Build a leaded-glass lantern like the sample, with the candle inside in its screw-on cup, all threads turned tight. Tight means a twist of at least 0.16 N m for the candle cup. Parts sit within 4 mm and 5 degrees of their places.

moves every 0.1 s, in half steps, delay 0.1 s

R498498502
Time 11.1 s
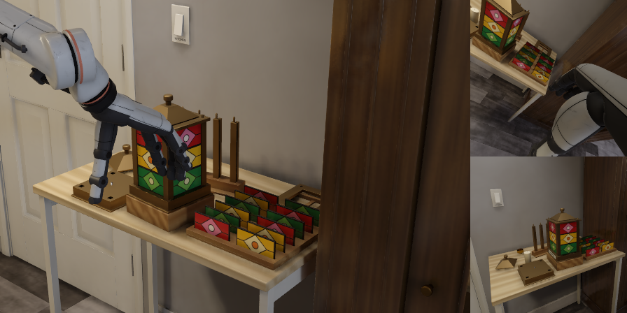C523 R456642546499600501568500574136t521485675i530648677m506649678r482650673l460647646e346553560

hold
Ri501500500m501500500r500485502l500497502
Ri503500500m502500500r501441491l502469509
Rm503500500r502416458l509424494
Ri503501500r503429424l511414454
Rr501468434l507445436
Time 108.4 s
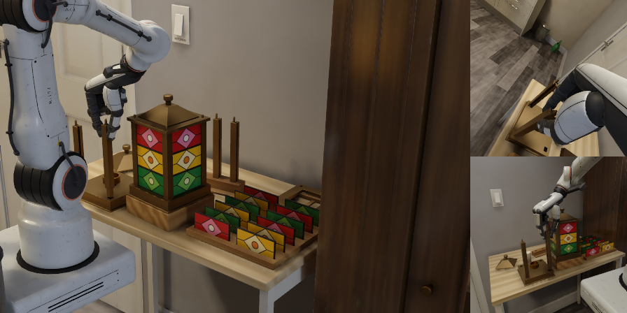C523 R419665674496600503422495562003t522549676i523582678m509564589r485561579l469560572e407565570

R502502498502502500500
R500502498502502500500
R500504500
R500506502
R500508500
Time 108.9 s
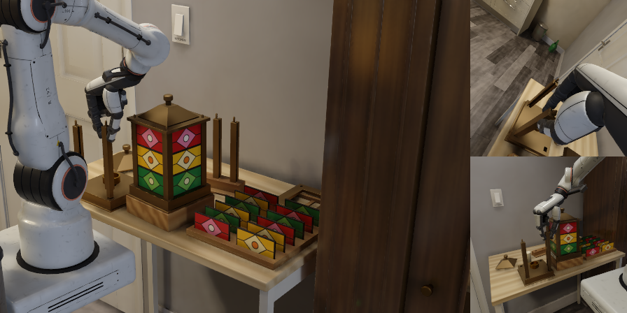C523 R419667674496600504423494563003t522549676i523582678m509564589r485561579l469560572e407565570

R502508498
R502506498
hold
R500498498
hold
hold
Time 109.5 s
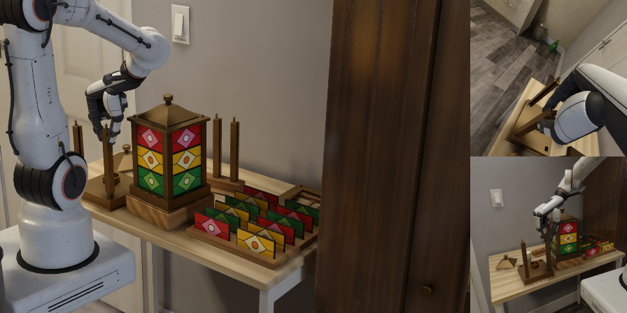C523 R419668674496600504423494563003t522549676i523582678m509564589r485561579l469560572e407565570

R500506498
R500514498
R502518498
R502516498
hold
R500502498
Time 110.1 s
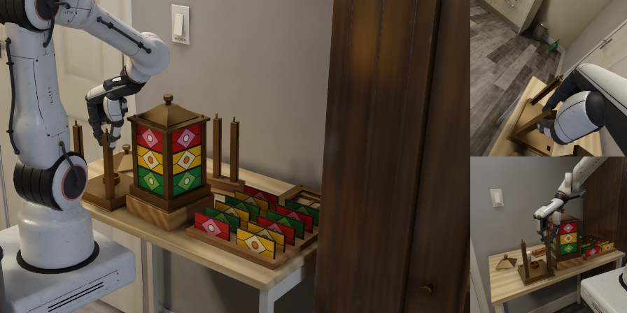C523 R419672674496600504423494563003t522549676i523582678m509564589r485561579l469560572e408565572

hold
hold
Rt502512497i501487496
Rt501504499i501496499
Rt500499500i500501500
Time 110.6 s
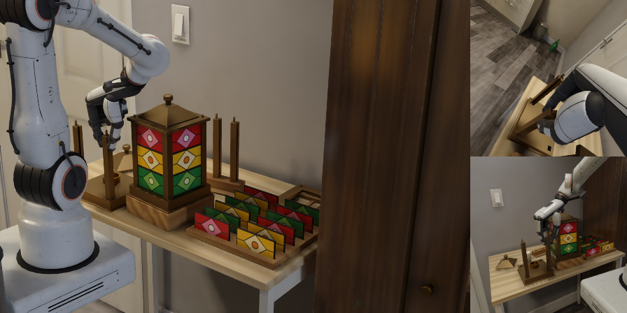C523 R419673674496600504423494563004t522548676i523582679m509564589r485561579l469560572e408565572

R502496500t500499500
R502488500t500498500i500502500
R500478498t500498500i500502500
R500464498t500495500i499507500m500499503r500499502l500499502
R500450498t500491500i499510499
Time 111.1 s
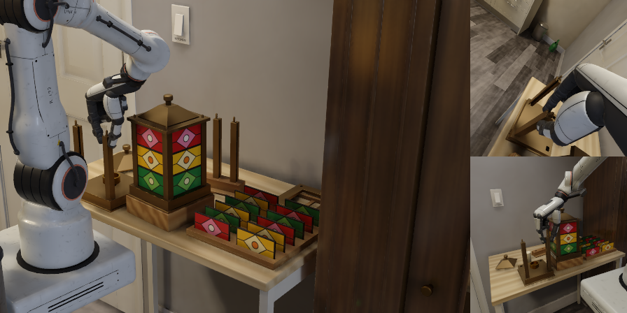C523 R419668674496600505423494563009t522545677i523586679m509563589r485561580l469559572e407565570

R502420498t500494500i499508499m500499510r500497508l501497507
R504396500500502500500m500499506r500498506l502496506
R510394505498506500500i499501500m500497507r501496506l501498507
R523408517498512500500i499500500m500498505r501498505l501499505
R544438533498522502500m499499505l500501504
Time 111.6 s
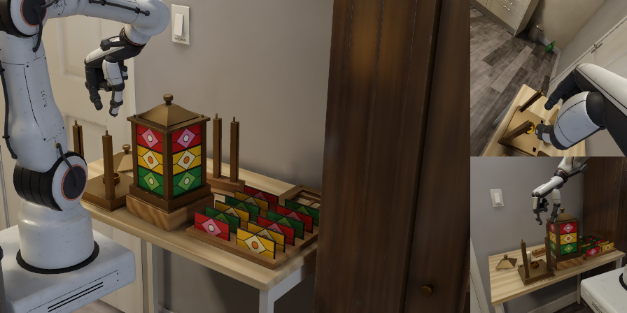C523 R422644676497600505426494567018t522538677i522595678m510560600r486556589l469555582e403566564

R565468546498532502500r500500503l501500503
R586488561498540500500m500501502r499501502
R598498572498548498500m500501502r499501502
R605504574500554498500
R608506572500556498500m500501502r500501501
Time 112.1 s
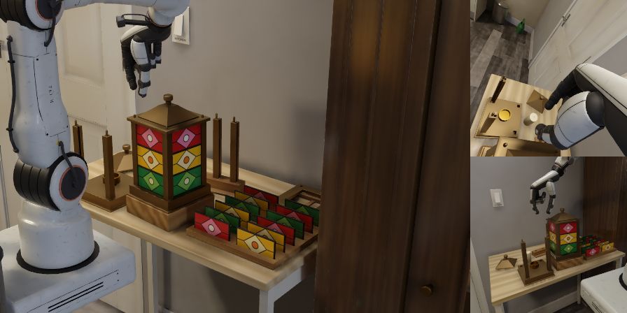C523 R444640692497600502457497590018t522538677i521595678m509560604r486557593l470556585e410565576

R610512566502560496500m500501502
R614522557502566496500
R613532543502568496500
R610538534502568496500
R595538522502562496500
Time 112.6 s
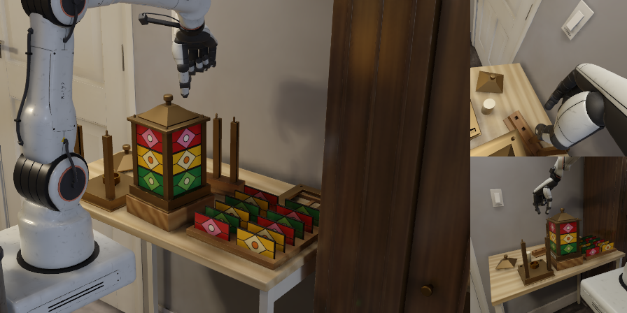C523 R474647707498600501516500599018t522538677i521595678m509561605r486557593l470556585e418566588

R577532518502552496500
R559526511502540496500
R543522508502528496500
R522522503500516494500
R508524500500506496500
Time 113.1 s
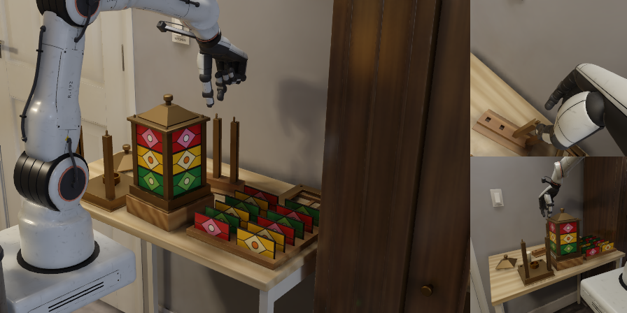C523 R489654710499600501547500588018t522538677i521595678m509561605r486557593l470556585e422567594

R500516498
hold
hold
hold
R500510498
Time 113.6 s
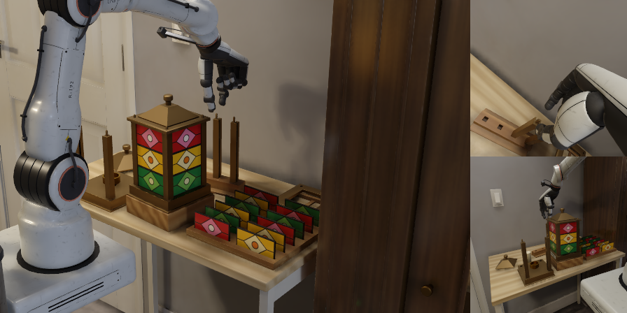C523 R489656710500600501547499588018t522538677i521595678m509561605r486557593l470556585e422568594

R498524498500502498500
R498538498
R498544498
R500546496
R500544496
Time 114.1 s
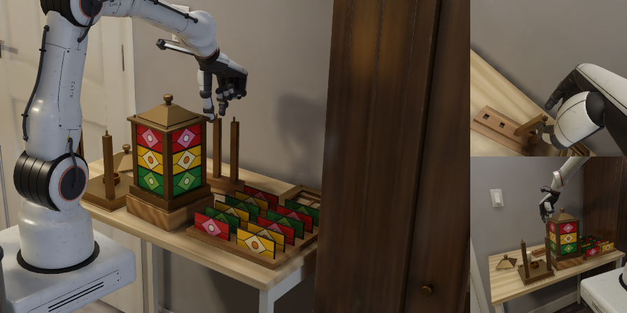C523 R489667710501600500548499588018t522538677i521595678m509561605r486557593l470556585e423568596

R500536496502502500500
R500528498
R500514498
hold
hold
